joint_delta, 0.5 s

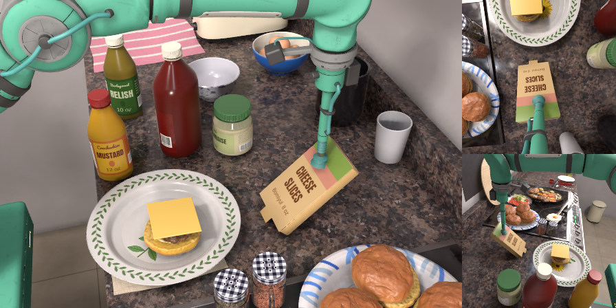R joints 2 37 4 56 -29 98 -36, 730 -15 104, 1 1 -100, -8 100 1, 40. Torso joints 505. Camera 415 -636 704, 18 74 -65, 97 -26 -2

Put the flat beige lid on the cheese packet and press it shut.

R494596497428509478475500
